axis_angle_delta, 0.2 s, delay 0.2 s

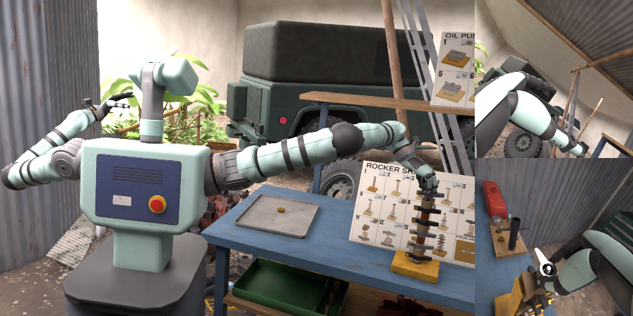R 203 -798 261, 11 -38 -92, -92 -39 5, 12, tips 13 22 104, 13 54 106, 5 38 53. L 482 253 430, 22 -97 15, -89 -26 -37, 81, tips 13 10 103, 18 -89 104, 3 -89 105. Base. Camera -983 -384 633, 96 13 -26, 15 -99 5

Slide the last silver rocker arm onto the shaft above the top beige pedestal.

right position: 0.0 0.0 -1.2; rotation: 0.84 -0.41 0.34 0.1; gripper: 0.0; thumb: 0.1 1.4 -0.4; index: 0.2 -1.4 -0.4; middle: 0.0 0.0 0.0
left position: 0.0 0.0 0.0; rotation: -1.00 0.04 0.01 0.1
base: 0.0 0.0 0.0
